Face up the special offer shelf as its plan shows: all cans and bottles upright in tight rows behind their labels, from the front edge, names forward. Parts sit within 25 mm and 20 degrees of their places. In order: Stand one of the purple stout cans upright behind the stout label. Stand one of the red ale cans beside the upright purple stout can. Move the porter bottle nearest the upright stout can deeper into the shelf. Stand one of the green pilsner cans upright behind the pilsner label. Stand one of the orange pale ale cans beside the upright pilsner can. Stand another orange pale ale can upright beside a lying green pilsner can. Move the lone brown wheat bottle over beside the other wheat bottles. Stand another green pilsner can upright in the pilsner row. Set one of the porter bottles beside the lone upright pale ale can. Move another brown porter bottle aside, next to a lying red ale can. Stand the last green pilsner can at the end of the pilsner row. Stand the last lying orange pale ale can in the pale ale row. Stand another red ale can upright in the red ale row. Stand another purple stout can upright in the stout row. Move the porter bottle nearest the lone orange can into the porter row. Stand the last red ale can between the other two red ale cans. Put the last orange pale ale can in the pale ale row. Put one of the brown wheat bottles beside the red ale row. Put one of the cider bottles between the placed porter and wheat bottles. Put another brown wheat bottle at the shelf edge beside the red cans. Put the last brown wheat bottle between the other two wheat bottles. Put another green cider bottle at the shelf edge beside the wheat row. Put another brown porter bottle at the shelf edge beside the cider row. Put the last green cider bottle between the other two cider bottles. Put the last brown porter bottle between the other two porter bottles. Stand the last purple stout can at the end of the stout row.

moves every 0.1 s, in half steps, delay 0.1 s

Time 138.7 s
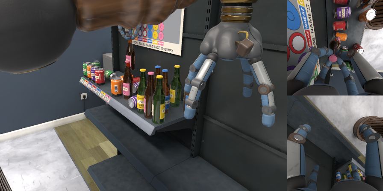C522 R547550367500600500444500583195t500390679i609500679m500609679r391500679e469500300 L480544610504600503485504401018t500514678i523499678m500476679r485500678e372479594

L556494373500494500500e567496470
L556494373498494499500e569498467
L556494373498494499500e575498460
L558496376498494499500e579500455
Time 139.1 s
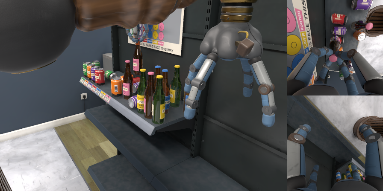C522 R547550366500600500444500583195t500390679i609500679m500609679r391500679e469499300 L494544582504600504490504401018t500514678i523499678m500476679r485500678e384477588

L557496378498494499500e581500450
L554494381498494499500e578502446
L548494392e574504445
L541496406501496498500e564504448
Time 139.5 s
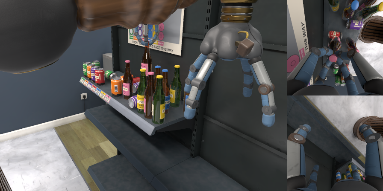C522 R547550367500600500444500583195t500390679i609500679m500609679r391500679e469499300 L508544555503600503494503400018t500514678i523499678m500476679r485500678e401476578

L533512423501496498500e554512455
L526530437i460500471m501541470r537499471e547524463
L518558455498498499500e536538474
L510578472e529544483
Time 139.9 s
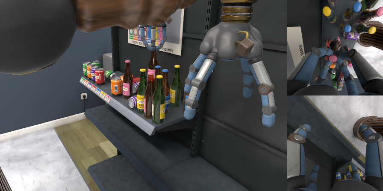C522 R547550366500600500444500583195t500390679i609500679m500609679r391500679e469499300 L516549538503600503497503400018t500514678i523499678m500476678r485500678e412479569

L505582487e520546490
L498572495e512540496
L494546498
L494522500t501479486i469500480m501533479r529500480
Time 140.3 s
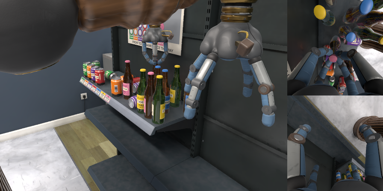C522 R547550367500600500444500583195t500390679i609500679m500609679r391500679e469499300 L517568535502600503497503400018t500514678i523499678m500476679r485500678e416487567

L496504499t500493496i488500494m501512494r511500494
Lt500501500i501500500m500499500r499500500
Lt500501500
Lt500501500i501500500m500498500r499500500
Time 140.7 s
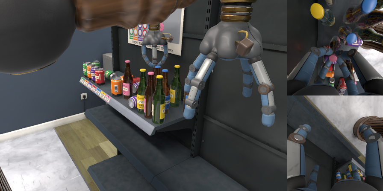C522 R547550366500600500444500583195t500390679i609500679m500609679r391500679e469499300 L517569535503600503497503400022t500516679i525499679m500475679r483500679e416489567

Lt500501499i501500499m500498499r498500499
Lt500507499i505500499m500495499r493500499
Lt500512500i509500500m500493500r489500500
Lt500510500i506500500m500495500
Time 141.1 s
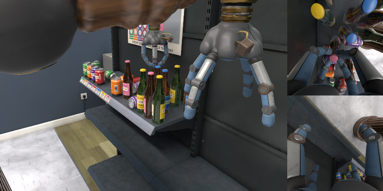C522 R547550367500600500444500583195t500390679i609500679m500609679r391500679e469499300 L517569535503600503497503400030t500521678i527499678m500471678r479500678e416489567

Lt500505501i502500501m500499501r495500501
L496498501i498500500m500503500
Li496500500m500504500
hold
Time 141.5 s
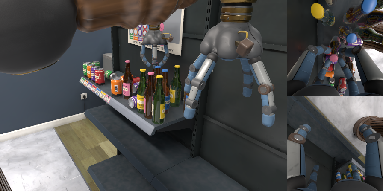C522 R547550367500600500444500583195t500390679i609500679m500609679r391500679e469499300 L517569535503600503497503400039t500528679i531499679m500469679r472500679e416489567

Lm500502500
hold
L496492501t500503499i502501500m500497500r497500500
L496460501t500508499i508501500m500492500r491500500
L495426502t500514500i514500501m500486500r486500500
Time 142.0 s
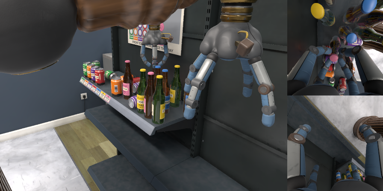C522 R547550367500600500444500583195t500390679i609500679m500609679r391500679e469499300 L517569535503600503497503400038t500529679i529500678m500472679r472500679e416489567

L488412511t500517500i517500500m500483500r483500500e496454494
L480418521t500517500i518500500m500482500r482500500
L471450534499502502500t500517500i519500500m500481500r481500500
L462484548t500516500i518500500m500482500r482500500
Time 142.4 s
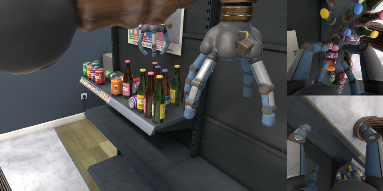C522 R547550366500600500444500583195t500390679i609500679m500609679r391500679e469499300 L515552537503600503497503400073t500547679i546500678m500454679r454500679e413480568

L453500562497502503500t500511500e463502534
L442502575497504503500e452500541
L430500588499506504500e442502546
L422498598499506504500e435506547
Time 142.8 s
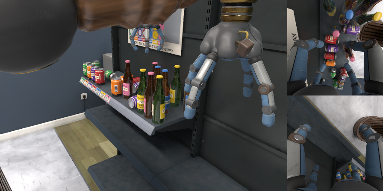C522 R547550367500600500444500583195t500390679i609500679m500609679r391500679e469499300 L506550550502600502495502400106t500563679i563500679m500437679r437500679e402479577

L417496605496504505500e427506547
L413500610496504505500e428506543
L414506614496506505500e429512539
L414516614496506505500e431518535
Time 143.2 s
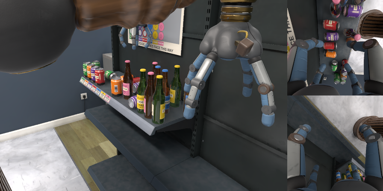C522 R547550367500600500444500583195t500390679i609500679m500609679r391500679e469499300 L488550574499600500490500400107t500563679i563500679m500437679r437500679e384479589

L413536612498506506500e436526531
L413558612498506506500e440538528
L415580610496504505500e441548524
L419594607497504503500e449552520
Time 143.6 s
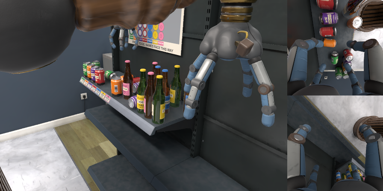C522 R547550367500600500444500583195t500390679i609500679m500609679r391500679e469499300 L469558599496600497485496401107t500563679i563500679m500437679r437500679e367485597

L424602598499504504500e459560515
L432604587499504504500e473558510
L444600570499504502500
L454590558
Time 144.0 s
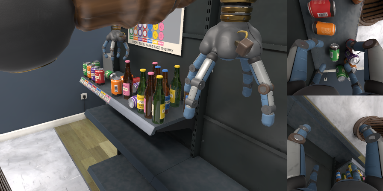C522 R547550367500600500444500583195t500390679i609500679m500609679r391500679e469499300 L452581621493600494482493402107t500563679i563500679m500437679r437500679e356497601

L464574543502502501500
L474554531
L485530518502500501500
L491512507
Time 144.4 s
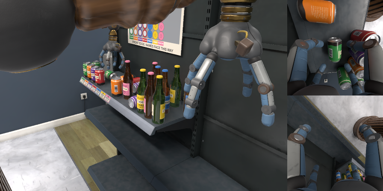C522 R547550367500600500444500583195t500390679i609500679m500609679r391500679e469499300 L445598631492599494480492402107t500563679i563500679m500437679r437500679e353508601

Le509498499
hold
hold
hold
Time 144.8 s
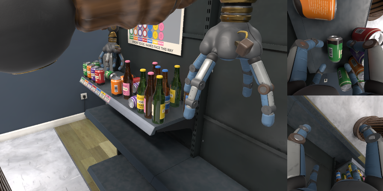C522 R547550367500600500444500583195t500390679i609500679m500609679r391500679e469500300 L444600632492599494480493402107t500563679i563500679m500437679r437500679e353508601

hold
hold
L496514499
L494532498
L493554495
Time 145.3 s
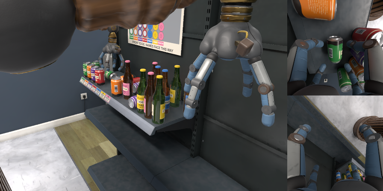C522 R547550367500600500444500583195t500390679i609500679m500609679r391500679e469500300 L444602632491599494480493402107t500563679i563500679m500437679r437500679e353509601

L492564497t500497500i497500500m500502500r502500500e515534494
L491556497t500492500i492500500m500508500r508500500
L494536498t500495500i495500500m500505500r505500500
L495520496t500495500i495500500m500505500r505500500
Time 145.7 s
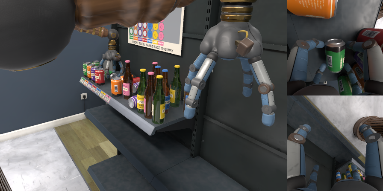C522 R547550367500600500444500583195t500390679i609500679m500609679r391500679e469499300 L443614631491599494481492402099t500559679i560500679m500440679r441500679e354515600

L496504499t500498500
Lt500494499i492501499m500508499r508499499
Lt500491498i486501497m499514497r513499497
Lt500490497i484502496m499515496r514499496
